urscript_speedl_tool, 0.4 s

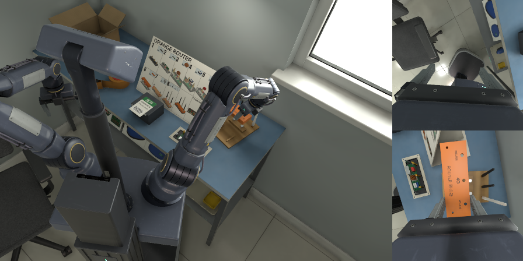R 285 946 847, -23 94 26, 74 0 67, 58. L -458 906 776, 0 100 0, 95 0 31, 110. Base. Camera 1119, 7 79 61, 100 -8 0

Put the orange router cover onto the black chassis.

speedl(in_tool([-0.011, -0.166, 0.079, 0.10, 0.00, -0.29]), a=5) # right
rq_move(144) # right
speedl(in_tool([0.000, 0.000, 0.000, 0.00, 0.00, 0.00]), a=5) # left
rq_move(0) # left
set_base([0.000, 0.000, 0.000])
